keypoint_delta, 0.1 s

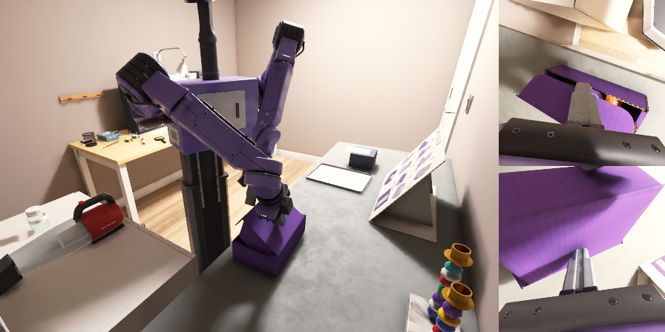R 75 421 571, 24 89 39, 46 -46 76, 0. L -6 413 660, -24 88 -41, 46 47 75, 0. Base. Camera 535, -1 41 91, 100 2 0

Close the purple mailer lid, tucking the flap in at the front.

R498506501499500501499500501 L510518494504503503500499496 B500500500
